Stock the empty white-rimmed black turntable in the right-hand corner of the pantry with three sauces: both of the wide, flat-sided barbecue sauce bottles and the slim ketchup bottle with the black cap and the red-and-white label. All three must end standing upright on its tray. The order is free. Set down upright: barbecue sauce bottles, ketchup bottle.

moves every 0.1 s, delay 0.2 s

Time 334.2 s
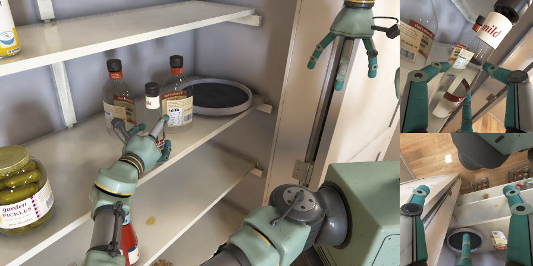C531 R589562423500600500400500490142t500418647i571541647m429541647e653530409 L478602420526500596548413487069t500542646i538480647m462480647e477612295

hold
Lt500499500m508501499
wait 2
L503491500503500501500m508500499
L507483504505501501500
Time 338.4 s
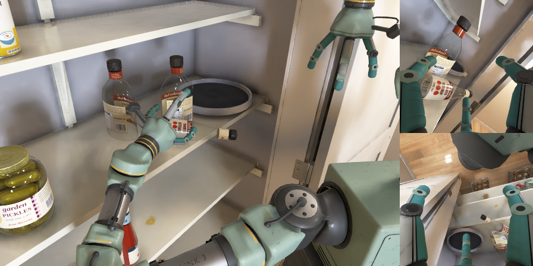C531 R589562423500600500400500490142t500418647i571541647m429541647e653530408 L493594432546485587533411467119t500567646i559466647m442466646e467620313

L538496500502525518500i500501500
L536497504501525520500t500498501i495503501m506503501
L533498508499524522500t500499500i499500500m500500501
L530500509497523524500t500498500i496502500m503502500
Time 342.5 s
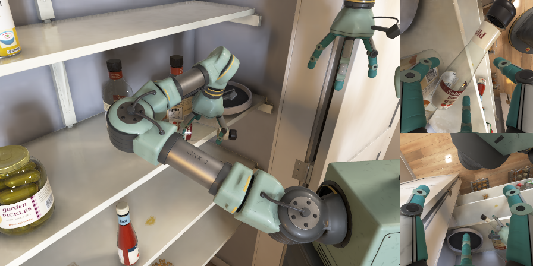C531 R589562423500600500400500490142t500418647i571541647m429541647e653530408 L505619447481595525588528462112t500564646i555468647m445468647e470579383

hold
L501500499
hold
hold
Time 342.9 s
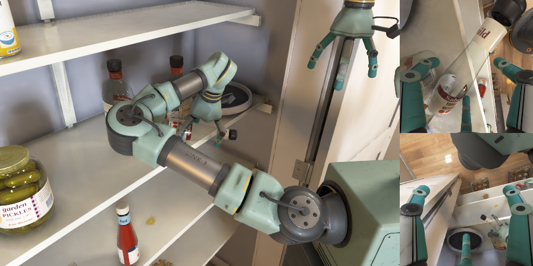C531 R589562423500600500400500490142t500418647i571541647m429541647e653530408 L505621448481595525588528462112t500564646i555468647m445468647e469580383

hold
Lt500494500i497501499m503502499
Lt500486500i491505499m509506499
Li490506500m510506500
L502498499i489507500m511506500
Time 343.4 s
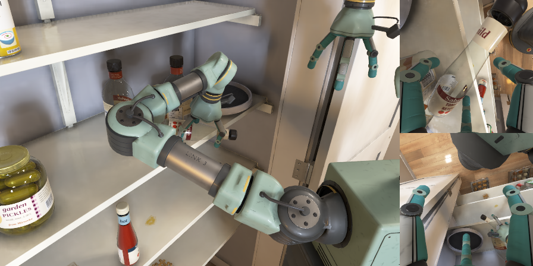C531 R589562423500600500400500490142t500418647i571541647m429541647e653530408 L505622448481595525588528462110t500563646i555468647m446469647e469580383

Lt500497500i489506500m511506500
Lt500497500i490506500m511506500
Lt500495500i490506500m510506500
Lt500489500i501500500m499499500
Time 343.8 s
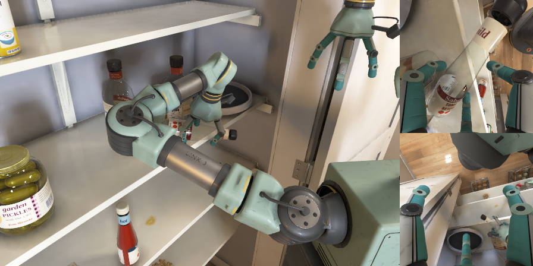C531 R589562423500600500400500490142t500418647i571541647m429541647e653530408 L505622448481595525588528462079t500550646i540477646m460477646e469580383

Lt500488500i501499500
Lt500488500
Lt500501500i495502500m505502500
Lt500500499i490505498m511506498
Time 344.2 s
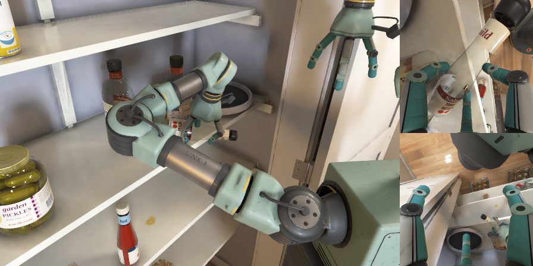C531 R589562423500600500400500490142t500418647i571541647m429541647e653530408 L505622448481595525588528462070t500538647i540478647m461478647e469580383

Lt500495497i484509496m517510496
Lt500490497i482510495m519510495
Lm517506496
Lt500490498i478511494m516503496
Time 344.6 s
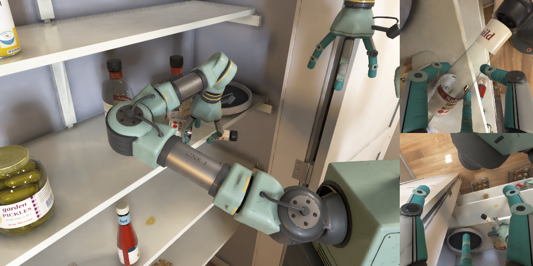C531 R589562423500600500400500490142t500418647i571541647m429541647e653530408 L505622448481595525588528462061t500536645i537481646m465484646e469580384

Li478512494m514500497
Li480512494
Li481512495m514499497
hold
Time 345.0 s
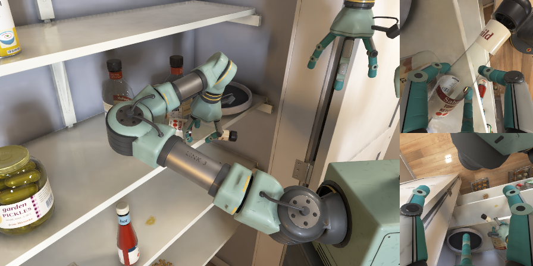C531 R589562423500600500400500490142t500418647i571541647m429541647e653530408 L505622448481595525588528462056t500533645i536479646m469487645e469580384

Li481513494m514498497
hold
hold
Lm514498497
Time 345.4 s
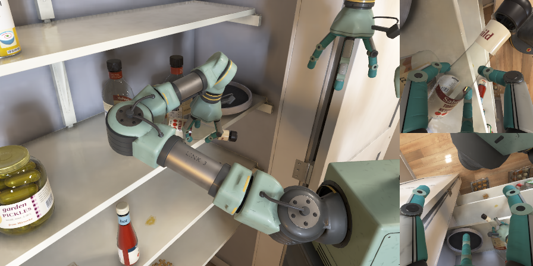C531 R589562423500600500400500490142t500418647i571541647m429541647e653530408 L505622448481595525588528462056t500532645i537480646m470487645e469580384

hold
L502497498
L502495497i480513494m514497497
L502492496
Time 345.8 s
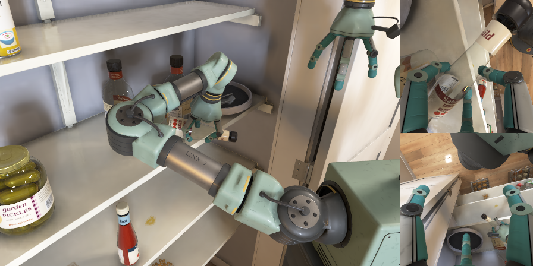C531 R589562423500600500400500490142t500418647i571541647m429541647e653530408 L505622448481595525588528462056t500532645i538480646m471486645e469580384

L502489494
L502485493
L502482491t501494499m512498498
L502480490
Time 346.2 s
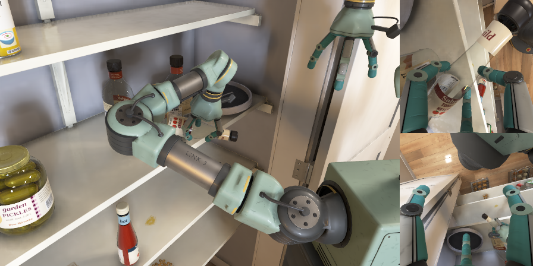C531 R589562423500600500400500490142t500418647i571541647m429541647e653530408 L505619447481595525588528462056t500532645i539481646m472485645e469579383

L501479490
L504480491500499498500
L511484492502499494500
L518486495504499489500
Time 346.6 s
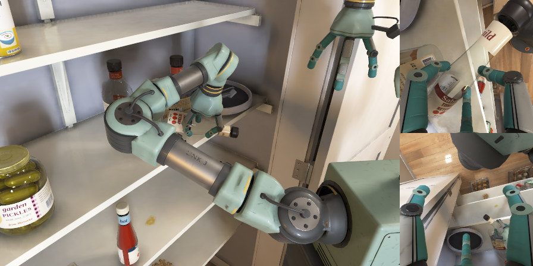C531 R589562423500600500400500490142t500418647i571541647m429541647e653530408 L505614444481595525588527462056t500532645i539481646m472485645e470576381

L520488497506498484500t501494498i478512494m511497498
L520488499507498480500
L517487500508498477500
L514486502509498476500
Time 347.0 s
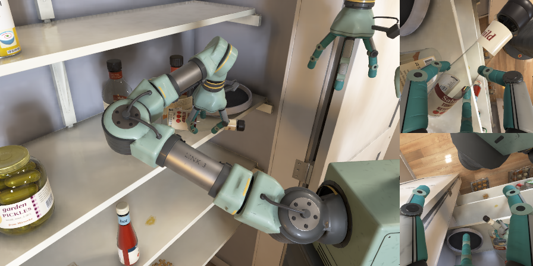C531 R589562423500600500400500490142t500418647i571541647m429541647e653530408 L510610443494596529592516465056t500532645i539481646m472485646e468579379

L512486503509498475500
L510486503510498475500
L508486503510498474500
L506486503510498474500
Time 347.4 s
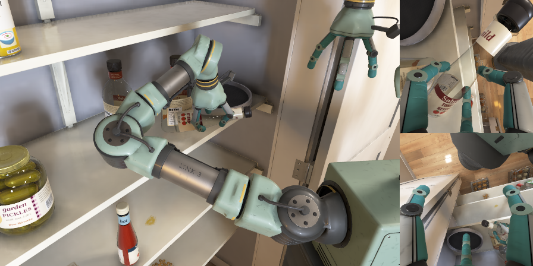C531 R589562423500600500400500490142t500418647i571541647m429541647e653530408 L515607445518591537594494467056t500532645i539480646m471485646e465585375

L504486503510498474500
L502487502510498474500
L501488501510498475500
L499488500510498475500
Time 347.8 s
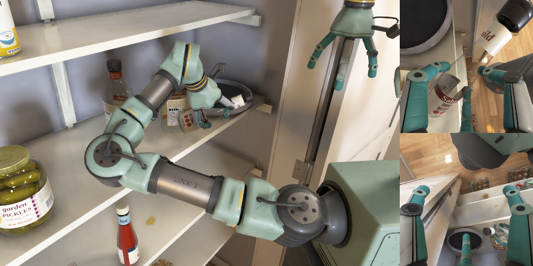C531 R589562423500600500400500490142t500418647i571541647m429541647e653530408 L517604446539581544591474468056t500532645i539480646m471484646e462591370

L498488499511498475500
L497489499511498475500
L496489498512497475500
L495490498511496475500
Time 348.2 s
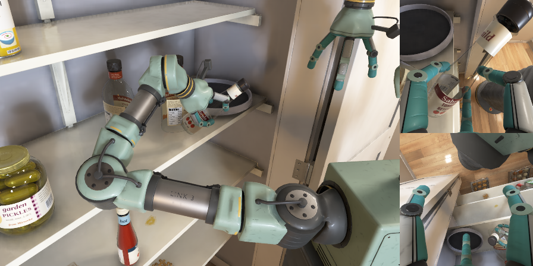C531 R589562423500600500400500490142t500418647i571541647m429541647e653530408 L517600447557563552582454466056t500532645i539480646m471484646e460598362

L493490497512495475500
L492491497511494475500
L491491497511492476500
L490492497510491476500
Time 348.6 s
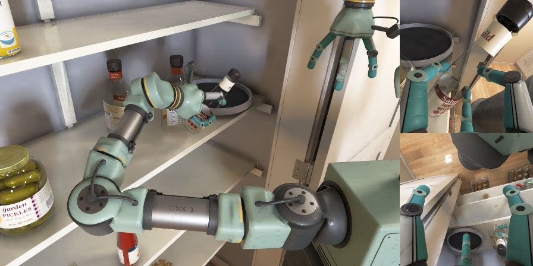C531 R589562423500600500400500490142t500418647i571541647m429541647e653530408 L515596447570536561567436462056t500531645i539480646m471484646e458604348

L489493497510489477500e503512469
Re496502498 L488494496509487478500e505514470
L486496495508485478500
L486497494506485480500
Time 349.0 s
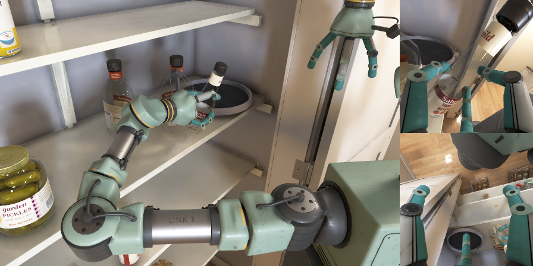C531 R589562423500600500400500490142t500418647i571541647m429541647e653530408 L511594446569512571553424462056t500531645i539480646m471484646e459608338

L486499493505485482500
L488502493503487485500
L491503493502488488500
L494503493502491491500
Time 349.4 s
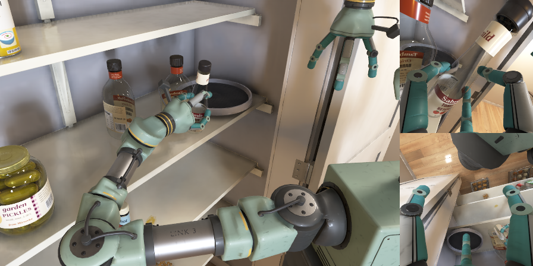C531 R589562423500600500400500490142t500418647i571541647m429541647e653530408 L507593445559497580543417465056t500531645i539480646m471484646e460611331

L497501495
hold
hold
hold
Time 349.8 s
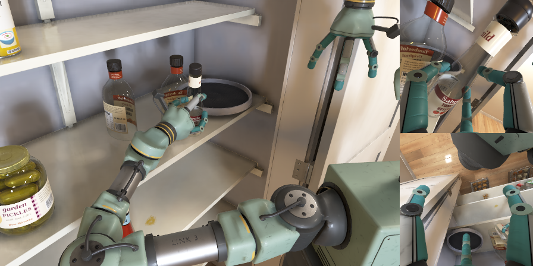C531 R589562423500600500400500490142t500418647i571541647m429541647e653530408 L504595444551490586538413467056t500531645i539480646m471484646e462614326

hold
L507498500502500500500
L513497502504499500500
L523497506505498500500
L531496510506498501500
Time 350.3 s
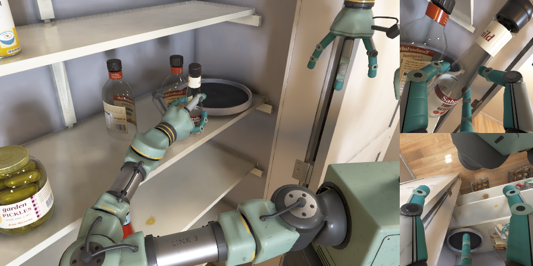C531 R589562423500600500400500490142t500418647i571541647m429541647e653530408 L505595444550488586538414466056t500531645i539480646m471484646e462615326

L538495516504497500500
L542492521
L544487529501497500500
L544483535500496500500
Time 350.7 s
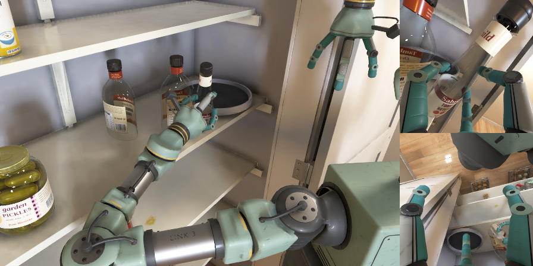C531 R589562423500600500400500490142t500418647i571541647m429541647e653530408 L514594449548484586539415463056t500531645i539480646m471484646e460614334

L542480544500496499500e496473572
L539480551499495499500e500472579
L533483558497494498500
L527488563495493498500
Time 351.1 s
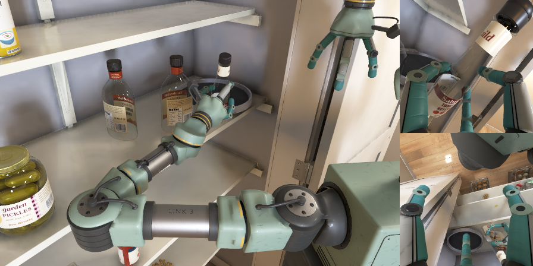C531 R589562423500600500400500490142t500418647i571541647m429541647e653530408 L527589461545484588539415465056t500531645i539480646m471484646e458606354

L521493567494493498500
L517496569493493499500
L515498570494493499500
L513499570494493498500
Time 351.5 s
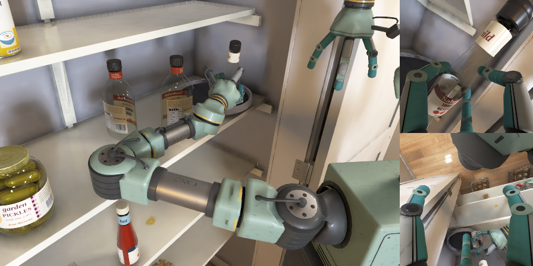C531 R589562423500600500400500490142t500418647i571541647m429541647e653530408 L535587481538488592540412472056t500531645i539480646m471484646e463597377

L513499571494493498500
L512500571495493498500
L511502571495493499500
L510505569495493499500
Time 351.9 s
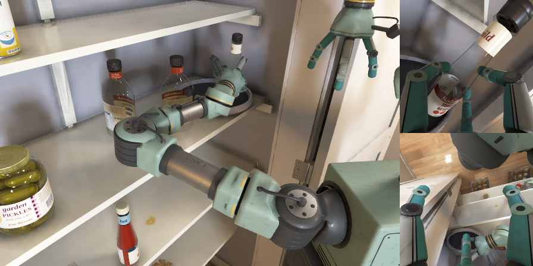C531 R589562423500600500400500490142t500418647i571541647m429541647e653530408 L539587503532494595540410481056t500531645i539480646m471484646e472592396

L508508562495494499500
L507509553495495499500
L504511537495496499500
L502511522495497500500
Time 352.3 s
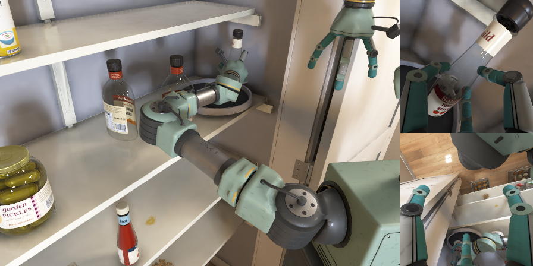C531 R589562423500600500400500490142t500418647i571541647m429541647e653530408 L542590524526499597540409489056t500531645i539480646m471484646e484589411

L501509510
Lt501496499i479514493m512497497
hold
hold
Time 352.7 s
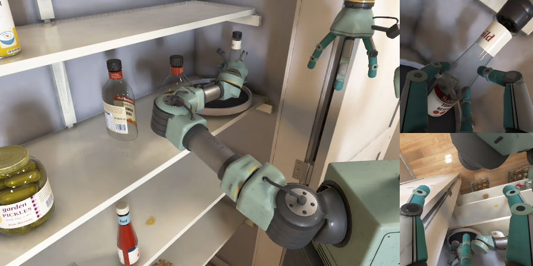C531 R589562423500600500400500490142t500418647i571541647m429541647e653530408 L542593530523503597540409494056t500531645i539480646m471484646e488589415

hold
L502498499500500500500
L502500499
L502502498
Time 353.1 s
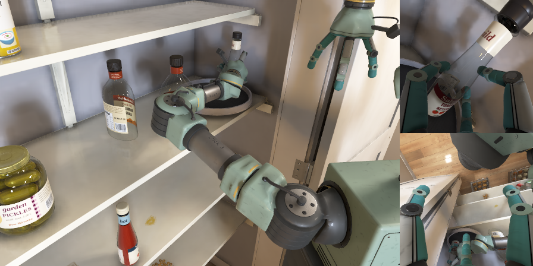C531 R589562423500600500400500490142t500418647i571541647m429541647e653530408 L542593530523503597540409494056t500531645i539480646m472484646e488589415

L501504498
L501505498
L501505498
L502505498
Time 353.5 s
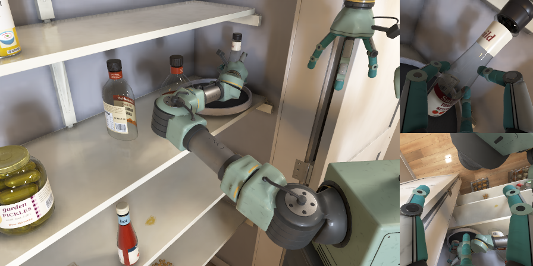C531 R589562423500600500400500490142t500418647i571541647m429541647e653530408 L542595530523504597540408494056t500531645i539480646m472484646e488590415

L502505498t500493498i477510494m512507495
L502506499
L502497499
Li477509495m511500497
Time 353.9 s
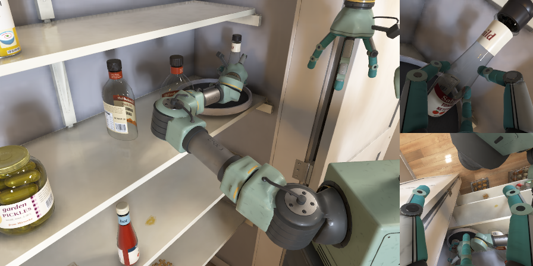C531 R589562423500600500400500490142t500418647i571541647m429541647e653530408 L542596530523503597540409493054t500531645i539481646m473488644e487591415

hold
Li478511495m511498498
hold
hold
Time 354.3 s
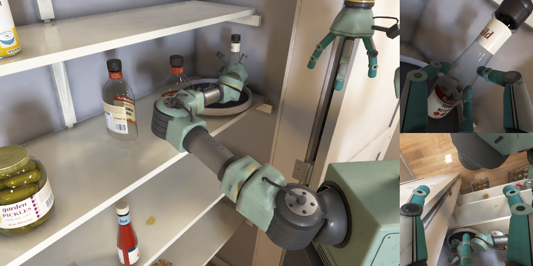C531 R589562423500600500400500490142t500418647i571541647m429541647e653530408 L542596530523504597540409494053t500530645i538480646m473489644e488590415

Li479513494m512498497
Lt500496499i483511496m508501498
L502498498t500499499i493504499m504499499
Lt500501500i500499500m499500500
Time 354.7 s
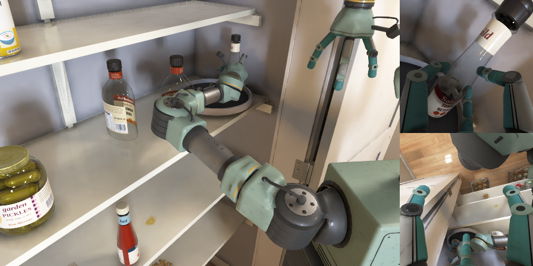C531 R589562423500600500400500490142t500418647i571541647m429541647e653530408 L542596530523504597540409494053t500530645i539480646m473488644e488590415

L502498497t500502500i501499500m498499500
Lt500503500i502499500m497498500
L502498497t500505500i503499500m497497500
L502498497t500516501i509494500m488491501
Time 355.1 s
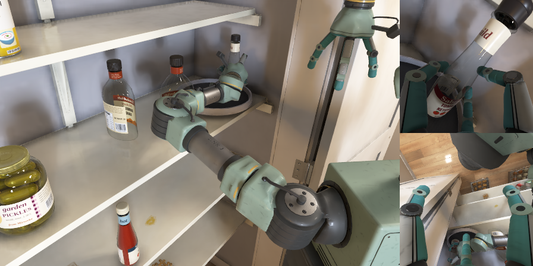C531 R589562423500600500400500490142t500418647i571541647m429541647e653530408 L542596530523503597540409494057t500532645i541478647m471488645e487590415

L503499497t500524502i515490500m481486502
Lt500527502i519487500m476483502
L503498497t500525501i521486500m475483501
L503496497t500523500i516490499m477485500
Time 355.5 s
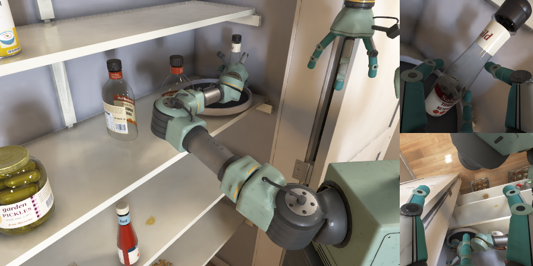C531 R589562423500600500400500490142t500418647i571541647m429541647e653530408 L543596529523503597540409494100t500556647i555469647m453475647e487590415

L502494497t500515500m484490499
L502494496t500508500
L500495488502500501500t500506499
L498497477504500502500t500503499
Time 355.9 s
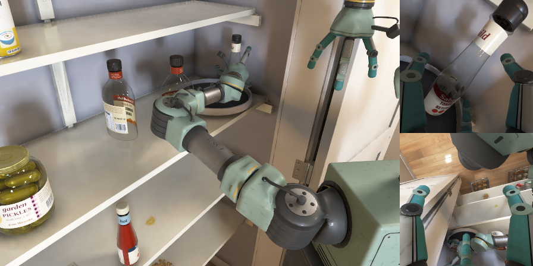C531 R589562423500600500400500490142t500418647i571541647m429541647e653530408 L543595529523503597540408494142t500579647i571459646m429459647e487590415

L495498460506501504500
L494498446506502505500
L493498435505504505500
L493497429504506505500
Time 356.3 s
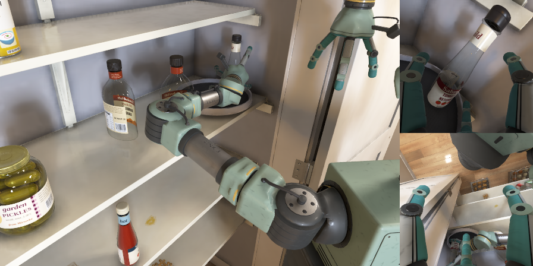C531 R589562423500600500400500490142t500418647i571541647m429541647e653530408 L541595520524500597543410489142t500582646i571459646m429459646e481592409

L493498427504509505500
L494499426504511505500
L495503427503512504500
L495508428503513503500
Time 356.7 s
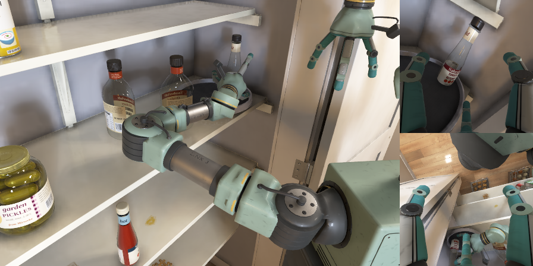C531 R589562422500600500400500490142t500418647i571541647m429541647e653530408 L538594498531497595546413482142t500582646i571459646m429459646e470595393

L494515429503513502500
L494521430503513502500
L492520430504513502500
L490515430504513502500
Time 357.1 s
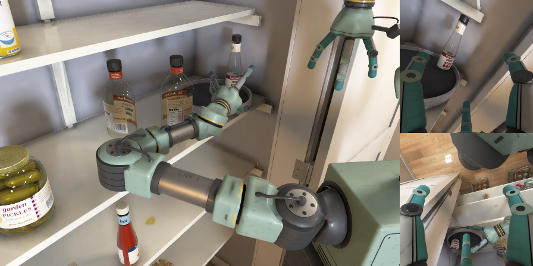C531 R589562423500600500400500490142t500418647i571541647m429541647e653530408 L535598476543494590545415473142t500582646i571459646m429459646e461601373

L487508435503511502500
L484503442502509502500
L480501447501507501500
L473500448499504500500
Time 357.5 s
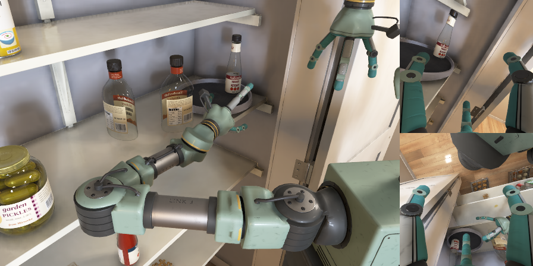C531 R589562423500600500400500490142t500418647i571541647m429541647e653530408 L532602458552492585543417465142t500582646i571459646m429459646e458607355

L464500448498500500500
L453500450496494499500
L446499457496489499500
L439499471495484498500
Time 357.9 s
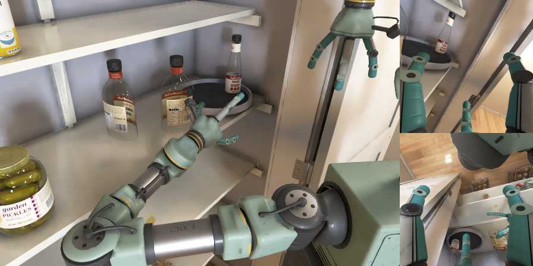C531 R589562423500600500400500490142t500418647i571541647m429541647e653530408 L522602443555492583542417464142t500582646i571459646m429459646e460613334

L437499486495482498500
L439499501496482499500
L445499511496484499500
L455499515497486500500
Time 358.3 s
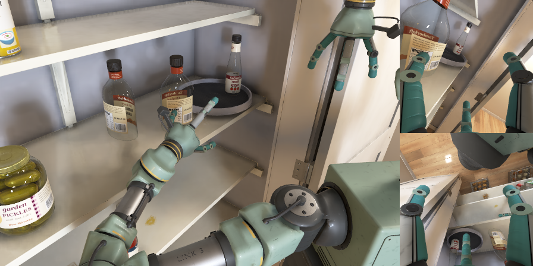C531 R589562422500600500400500490142t500418647i571541647m429541647e653530408 L500603436539496592546414477142t500582646i571459646m429459646e467614313

L466499514497490500500
L479498509498493500500
hold
hold
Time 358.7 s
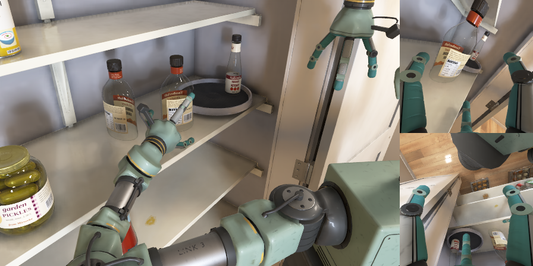C531 R589562423500600500400500490142t500418647i571541647m429541647e653530408 L487603441528500596548413486142t500582646i571459646m429459646e466609314

hold
hold
hold
L503498511498503500500
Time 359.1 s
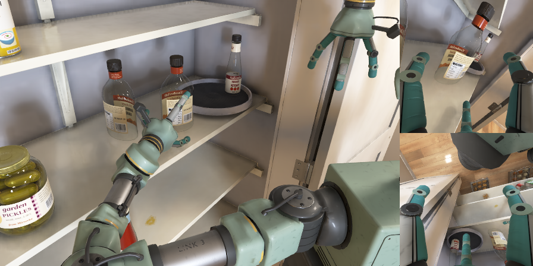C531 R589562423500600500400500490142t500418647i571541647m429541647e653530408 L486603441526500596548413487142t500582646i571459646m429459646e466608314

L504497522497505499500
L505497538496509499500
L506497548497511499500
L508498551499512500500
L510498548501512500500
